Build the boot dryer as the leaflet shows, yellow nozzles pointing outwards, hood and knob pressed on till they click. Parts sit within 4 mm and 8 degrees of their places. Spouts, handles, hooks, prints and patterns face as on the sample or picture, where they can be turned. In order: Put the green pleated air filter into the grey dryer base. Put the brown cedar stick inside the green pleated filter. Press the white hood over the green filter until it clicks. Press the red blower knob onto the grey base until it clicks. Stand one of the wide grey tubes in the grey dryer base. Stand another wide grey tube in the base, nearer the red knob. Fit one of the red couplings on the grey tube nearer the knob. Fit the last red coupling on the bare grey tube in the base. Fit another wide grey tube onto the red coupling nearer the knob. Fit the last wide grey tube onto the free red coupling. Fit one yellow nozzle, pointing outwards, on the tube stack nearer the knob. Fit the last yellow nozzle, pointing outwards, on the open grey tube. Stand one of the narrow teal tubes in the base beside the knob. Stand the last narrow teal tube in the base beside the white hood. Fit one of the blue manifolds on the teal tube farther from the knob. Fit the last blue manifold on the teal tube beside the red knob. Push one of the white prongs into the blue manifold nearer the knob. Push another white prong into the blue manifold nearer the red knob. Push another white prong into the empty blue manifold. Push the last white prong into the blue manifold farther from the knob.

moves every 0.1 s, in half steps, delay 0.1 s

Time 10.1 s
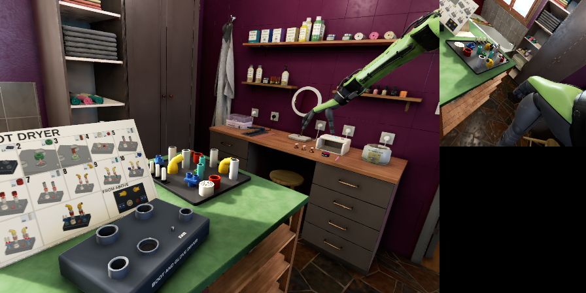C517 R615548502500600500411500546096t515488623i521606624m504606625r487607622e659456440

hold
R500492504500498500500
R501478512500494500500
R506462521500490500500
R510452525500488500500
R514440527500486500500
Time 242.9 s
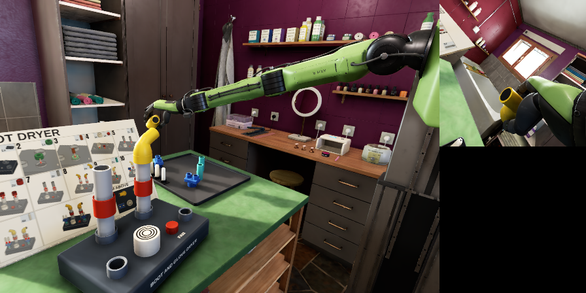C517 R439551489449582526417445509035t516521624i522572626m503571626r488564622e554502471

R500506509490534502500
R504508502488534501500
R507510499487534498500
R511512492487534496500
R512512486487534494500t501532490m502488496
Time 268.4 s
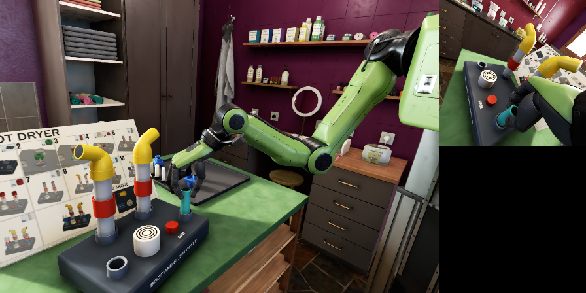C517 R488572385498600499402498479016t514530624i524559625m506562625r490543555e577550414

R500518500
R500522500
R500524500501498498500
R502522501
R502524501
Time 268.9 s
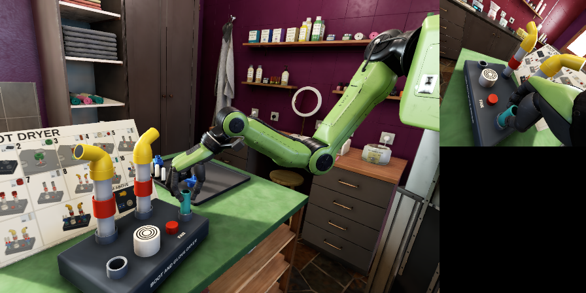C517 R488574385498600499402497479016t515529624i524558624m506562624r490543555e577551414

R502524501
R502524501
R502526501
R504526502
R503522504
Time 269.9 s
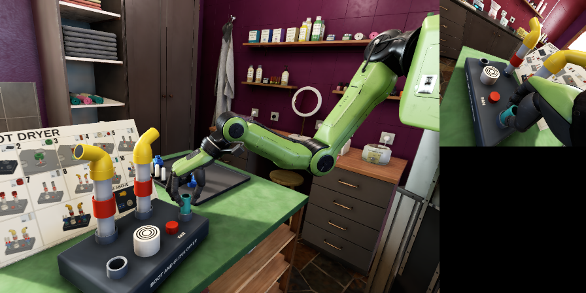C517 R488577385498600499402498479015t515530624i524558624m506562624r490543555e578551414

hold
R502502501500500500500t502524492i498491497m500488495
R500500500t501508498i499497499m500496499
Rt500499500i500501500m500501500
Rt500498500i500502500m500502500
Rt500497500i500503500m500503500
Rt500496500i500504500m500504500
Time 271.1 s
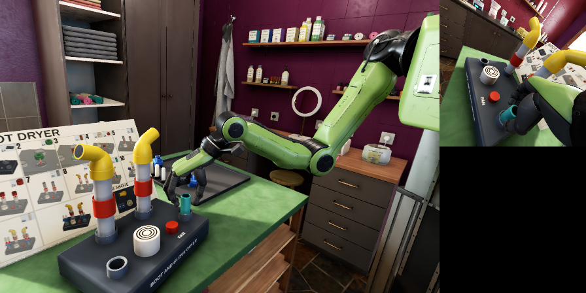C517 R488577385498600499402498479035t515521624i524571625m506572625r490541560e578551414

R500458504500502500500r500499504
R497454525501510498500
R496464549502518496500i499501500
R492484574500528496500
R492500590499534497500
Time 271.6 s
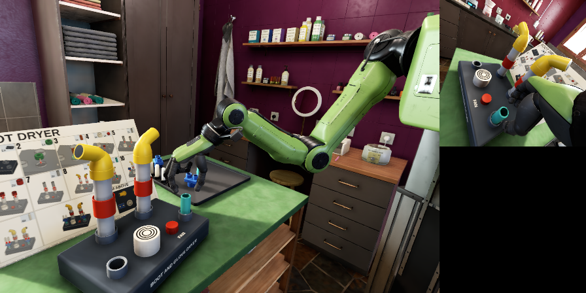C517 R488568390499600500401499485040t515519624i524574626m506574625r490540566e575550417

R493508597501536498500
R494508598501536498500
R498508595501536498500
R499508593500536500500
R499508593500536500500
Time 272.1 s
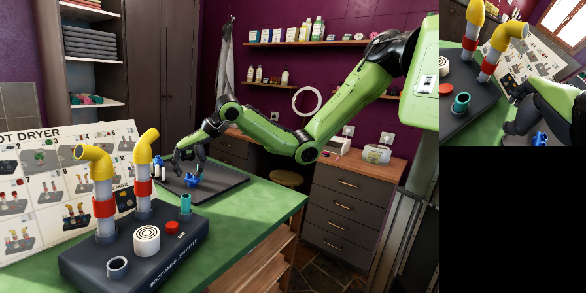C517 R486569415501600499402501517040t515519624i523574626m506574625r490540566e575549432

R500508591500536500500
R501506589501536498500
R503506589501536498500
R504506587500536500500
R506506583502536501500
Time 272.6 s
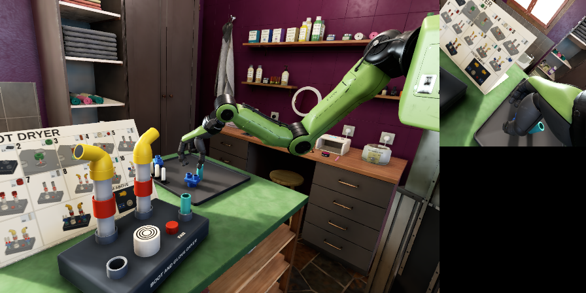C517 R486571438501600499413502549040t515519624i523574626m506574625r490540566e575546447

R509506582500536500500
R510506580500536500500
R509506578502536501500
R510506576502536501500
R512504571502534501500
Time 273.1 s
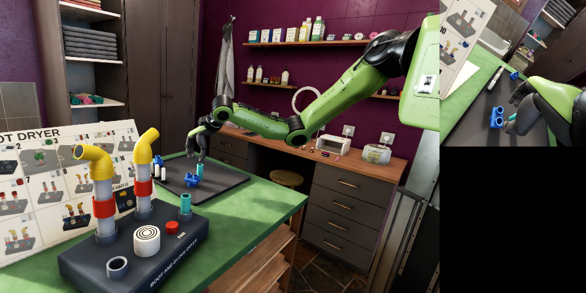C517 R488573459500600499434501575040t515519624i523574626m506574625r490540566e576542457

R512506562502530501500
R510514547500522500500
R507524535500514500500
R504530520500502500500
R503528508500496500500
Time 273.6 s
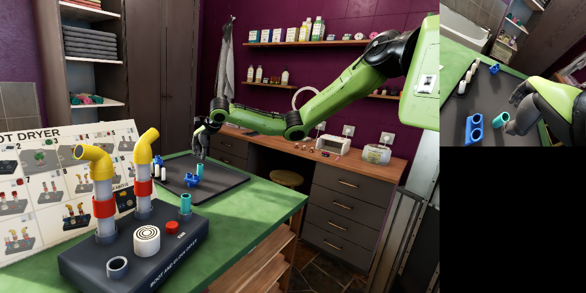C517 R491577473500600500453500588040t515519624i523574626m506574625r490540566e576539462

R502516501500496500500
hold
R501500498
hold
R501502498500498500500
R501514498500496500500
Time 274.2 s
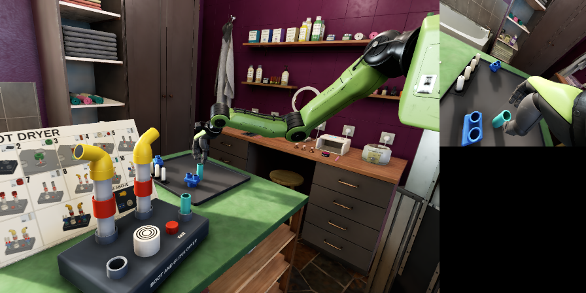C517 R491581474500600500451500587040t515519624i523574626m506574625r490540566e577540462

R501528498500492500500
R501534498500490500500
R500530500500492500500
R500524500500494500500
R500516500500494500500
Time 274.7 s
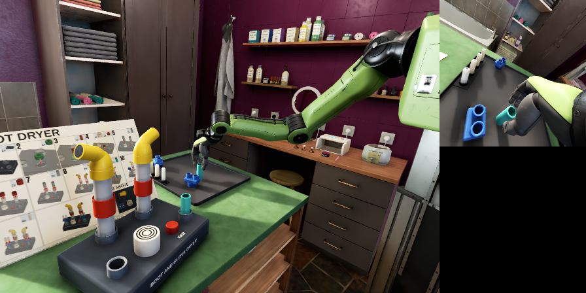C517 R491588474500600500446500584040t515519624i523574626m506574625r490540566e579541462

R500508500
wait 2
R501500498
hold
R500500500
Rt500505500i500495500m501496500
hold
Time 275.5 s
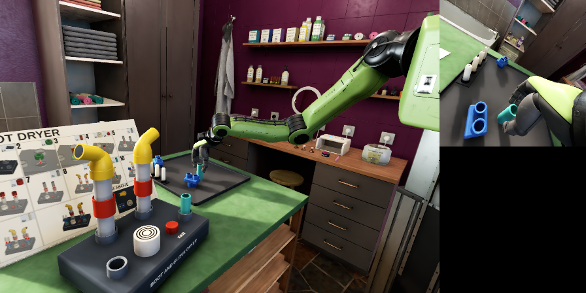C517 R491589474500600500444500583040t515519624i523574626m506574625r490540566e580542461

Ri500495500m500496500
R500500500t500504500i500494500m500496500
Ri500494500m500496500
Rt500504500i500494500m500496500
Rt499504500i500494500m500496500
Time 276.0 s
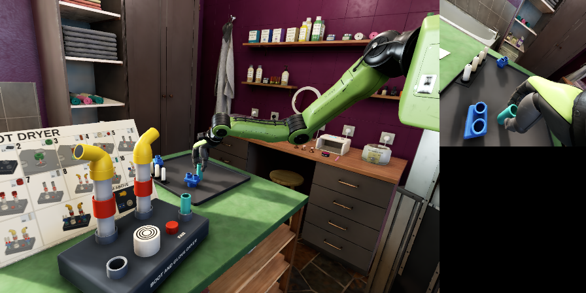C517 R491589474500600500444500583025t516526624i523565626m506567625r490540566e580542461

Rt499504500i500494500m500496500
Rt500499500i500499499m500496500
Ri500500499m500496500
Rt501511497i499494498m500497499
Rt502521494i499489497m499495497r500500497
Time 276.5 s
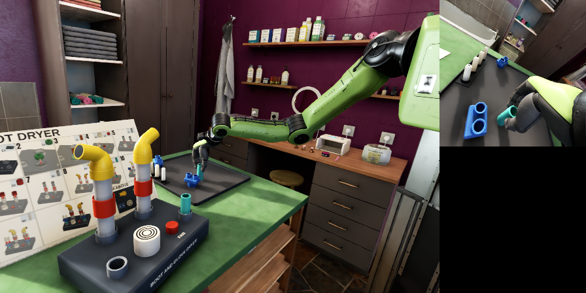C517 R491589474500600500444500583021t515526625i524562625m506562625r490540566e580542461

Rt502521494m499494497
Rr500500497
Rt502517495i498489497r500500497
hold
Rr500500497
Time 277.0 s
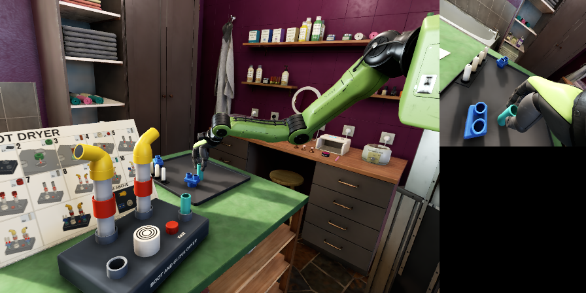C517 R491589474500600500444500583017t514529624i525560626m506563625r490540561e580542461

hold
Rt504517495i497489496r500501497
hold
hold
Rr500501499
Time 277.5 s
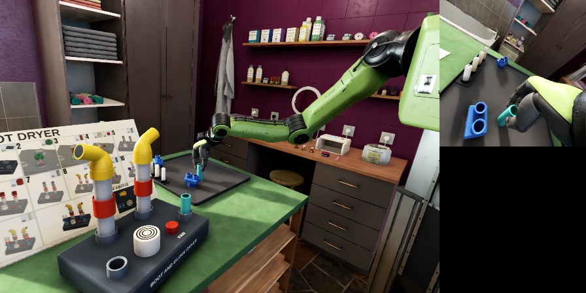C517 R491589474500600500444500583017t514529624i524560626m506563625r490541558e580542461

hold
hold
R500480500500506500500t503518495r500501499
R498456499500512500500
R494434499500514500500
R490420497500512500500
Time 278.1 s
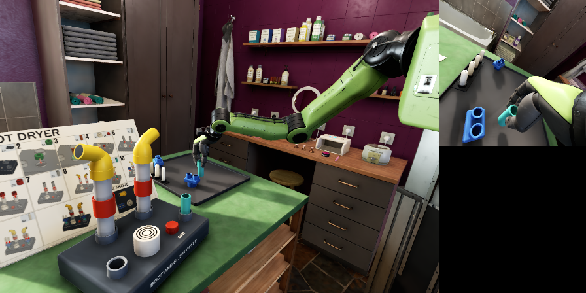C517 R491583474500600500449500586017t514529624i524560626m506563625r490543556e578541462

R481406497502508501500
R474398498t504519494i498488495r500501500
R474394498
R477394497
R480392499501498498500
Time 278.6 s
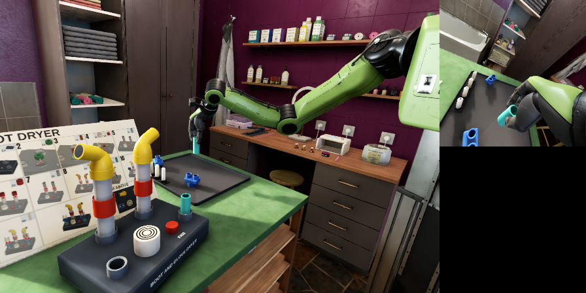C517 R485558474500600501453499588017t514529624i524560625m506563625r490543556e569533462

R483392503501496498500
R486390502500494500500
R488392501500492500500
R487392503502488501500
R487398505503486504500
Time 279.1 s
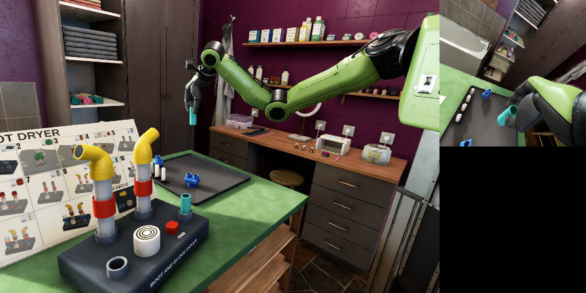C517 R481529474500600501448499586017t514529624i524560625m506563625r490544556e558521461

R494416504505486507500
R503438499506490510500
R504466497505494507500
hold
R500498500
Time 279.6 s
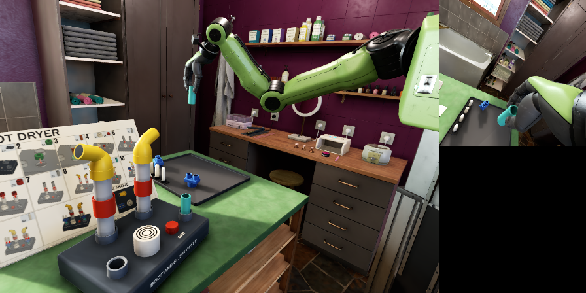C517 R480513475494600505441493580017t514529624i524560625m506563625r490544556e554514462

Ri497487495
R500500500
B500500506
B500500517
Rm501493497 B500500530
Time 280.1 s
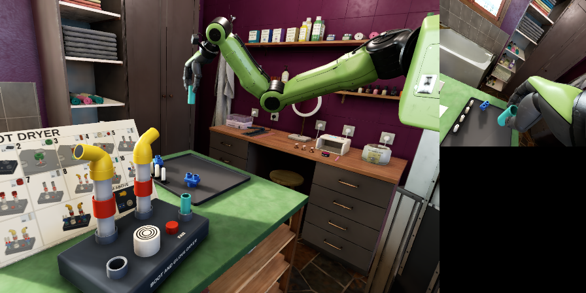C517 R479513473494600505440493580017t514529624i524560625m506563625r490544556e553514462

R498500495t504520494i497486495 B500500542
B500500553
R500500496 B500500562
B500500568
R501500498500500500500 B500500574
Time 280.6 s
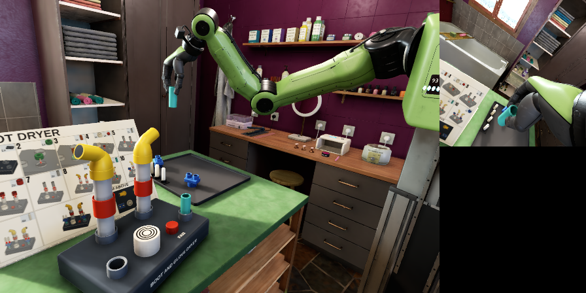C517 R466513441493600503426493567017t514529624i523560625m507563625r490544556e542514445

B500500578
B500500580
R501498498 B500500580
R501498498 B500500578
B500500573
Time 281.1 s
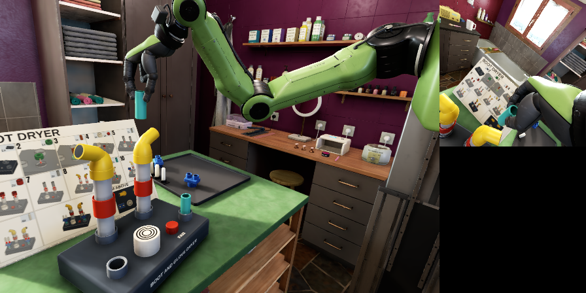C517 R458513387493600501410493544017t514529624i523560625m507563625r490544556e530514413

B500500567
B500500559
B500500549
R501500503 B500500538
B500500527
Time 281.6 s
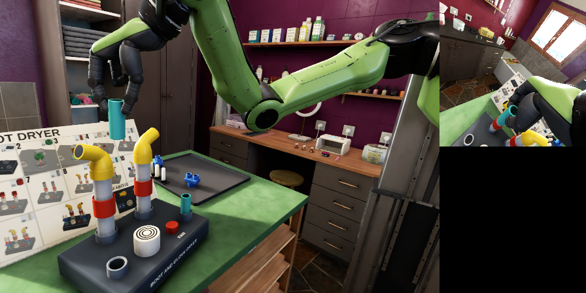C517 R463513345493600500403493523017t514529624i523560625m507563625r490544556e527514385

R499498502 B500500515
R498498504
hold
hold
hold
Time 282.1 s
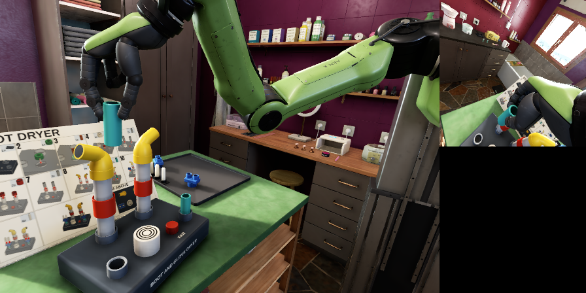C517 R465513339492600500402493519017t514529624i523560625m507563625r490544556e527514379

hold
R497502501497506496500
R493508505496512494500
R491526505495514493500
R492548503496514494500
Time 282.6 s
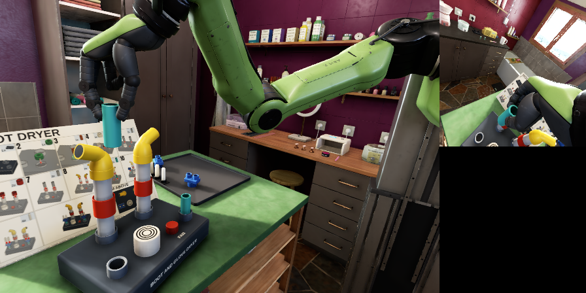C517 R464514339495600498403496525017t514529624i523560625m507563625r490544556e527513378

R491576500499512497500
R491598500500510500500
R496606500500508500500
R497604501500506500500
R500596500
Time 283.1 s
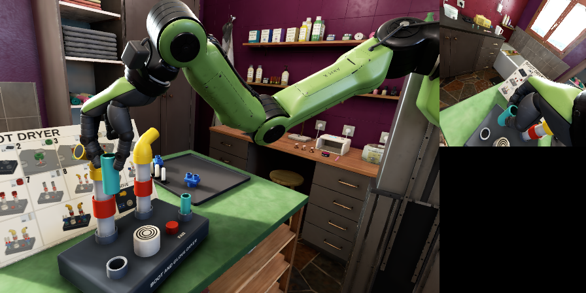C517 R462537340497600497406498534017t514529624i523560625m507562625r490544556e531521381

R502588501500500500500
R501578498500496500500
R501572498
R501562498500496500500
R500554500499494502500
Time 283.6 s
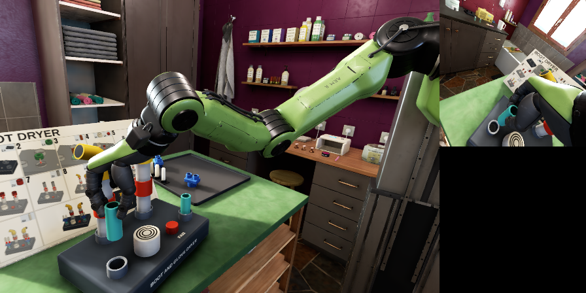C517 R462558340498600497406499533017t514529624i523560625m507563625r490544556e536529385

R500544500499494502500
R502536501500496500500
R501526498
R501520498500498500500
hold
